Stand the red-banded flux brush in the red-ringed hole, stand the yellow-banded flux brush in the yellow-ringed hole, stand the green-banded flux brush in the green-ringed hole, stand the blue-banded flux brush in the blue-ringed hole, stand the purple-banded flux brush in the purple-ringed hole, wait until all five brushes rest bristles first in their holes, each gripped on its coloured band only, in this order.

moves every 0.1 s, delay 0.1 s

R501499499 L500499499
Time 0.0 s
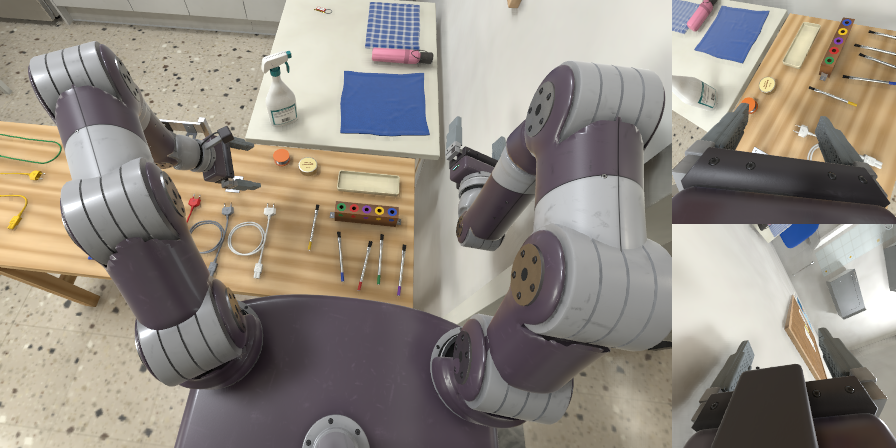C563 R572633369519508598408467521094e560560308 L450675379559573535519530406094e428571330

R501497499 L500496499
R500490499e500491500 L501490499e500491500
R500482498e500483501 L501482499e500483500
R501475498e500476499 L500475499e500477500
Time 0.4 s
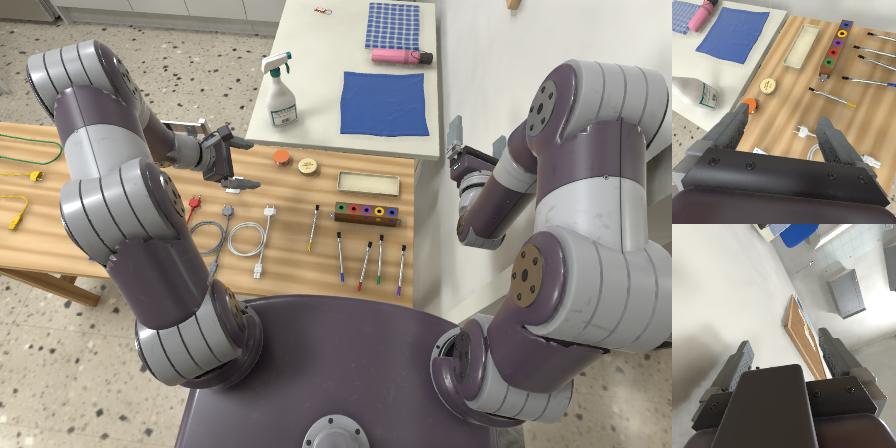C563 R572633369519508598408467521094e560561307 L450674379559573535519530406094e428571329

R501473498e500474497 L500472498e501475499
R500474499e499475498 L501473498e501475499
R500476499e500477500 L501476499e500478500
R501478499e500479501 L501478500e500479501
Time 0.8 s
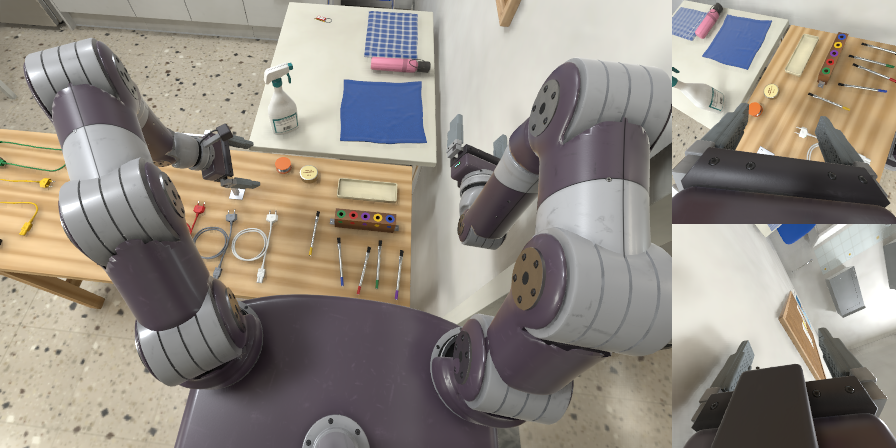C563 R571632369519508598408467521094e560560307 L450673379559573535519530406094e428570329

R501481499e501482503 L500481499e499482502
R501487499e501488505 L500487499e499487503
hold
L501499499
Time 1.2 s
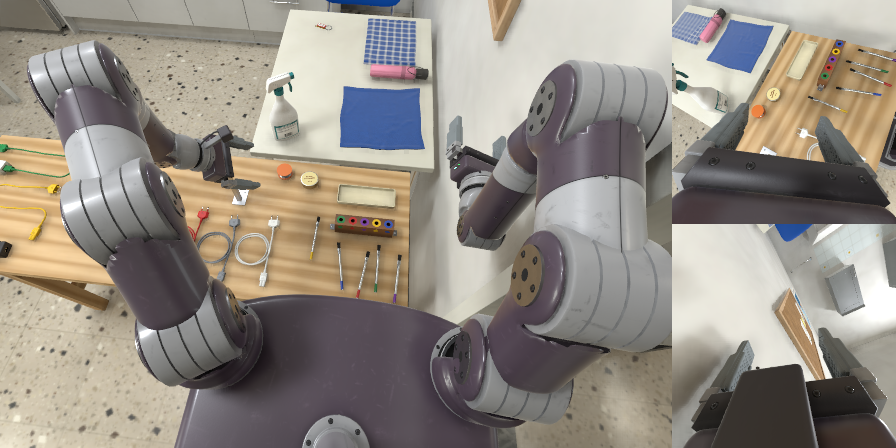C563 R572633369519508598408467521094e560560308 L450675379559573535519529406094e428571330

hold
hold
hold
R499500499
R495506501498499501500
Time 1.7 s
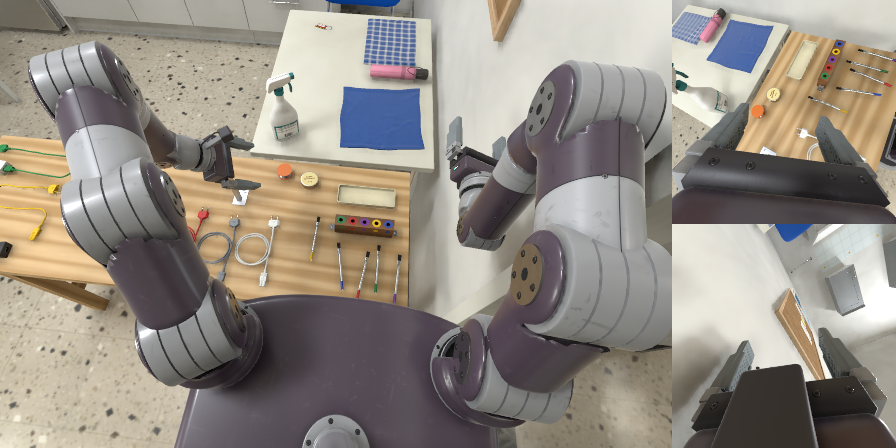C563 R572633369519508598408467521094e560560308 L450675379559573535519530406094e428571330

R487517503495498502500
R476530505491497504500e485510516
R464544504486495505500
R454556501482494505500 L500499499
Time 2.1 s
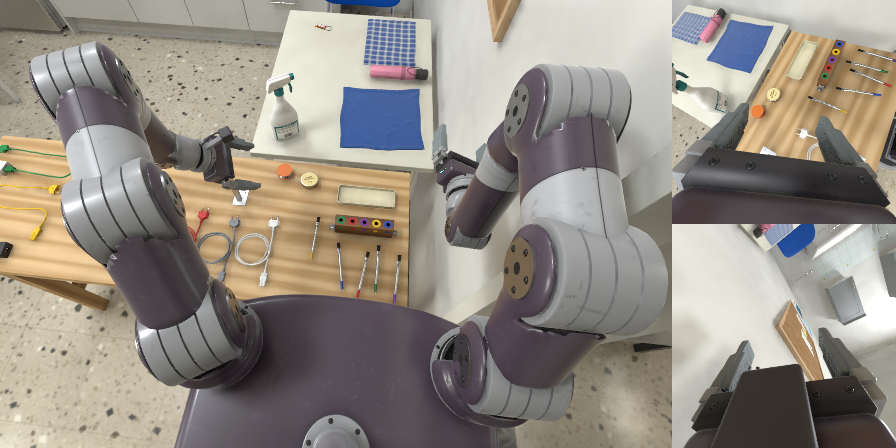C563 R564644371516518597409465521094e556564312 L450675379559573535519530406094e427571330

R446568494479494505500
R440576483476493504500
R437581471474493502500
R439583458473494500500
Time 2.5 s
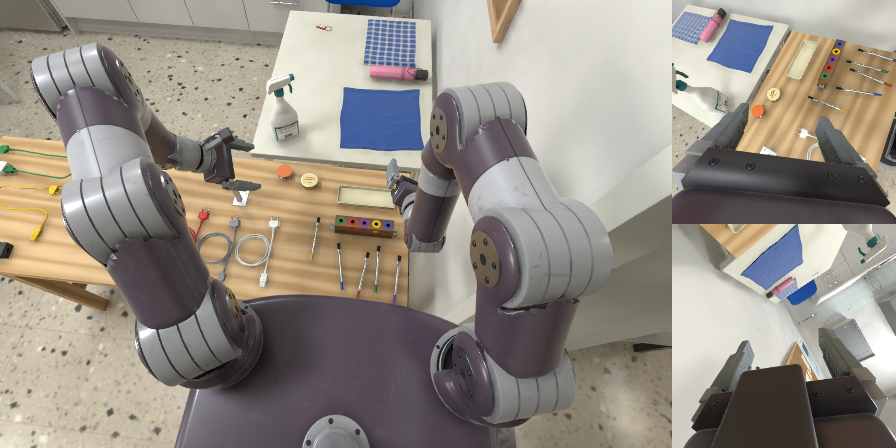C563 R542673367506547588409467523094e541575319 L450676379559573535519530406094e428571330

R446582447473495498500
R457577439475495496500
R468570435477496494500
R479560435480497493500
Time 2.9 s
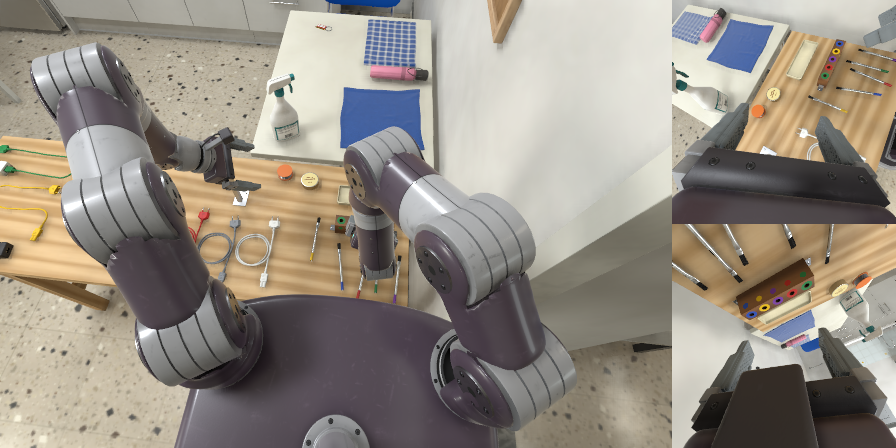C563 R521706346504574567406480527094e516593317 L450676379559573535519530406094e428571330

R489550439483498493500e444542496 Le500501500
R496539449486498494500e453537497
R502534453488499494500e464533490 Le501502500
R504523467492499495500
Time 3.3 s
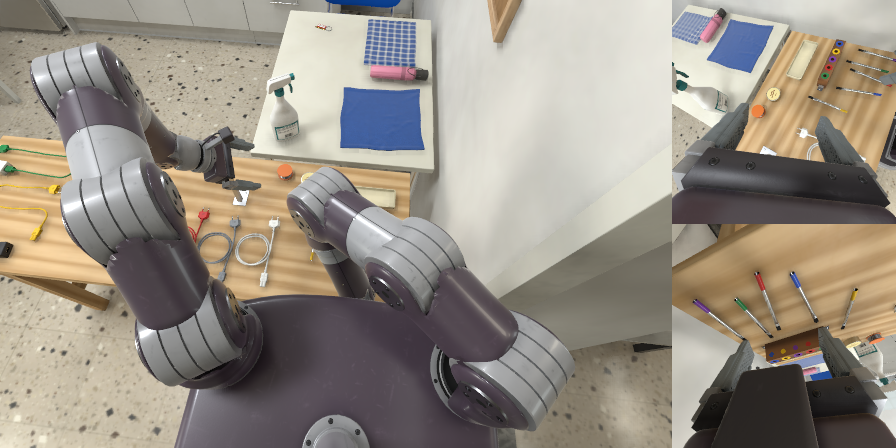C563 R517725323511587549404496528094e496607312 L450675379559573535519530406094e428570330

R502508485
R502503494
hold
hold
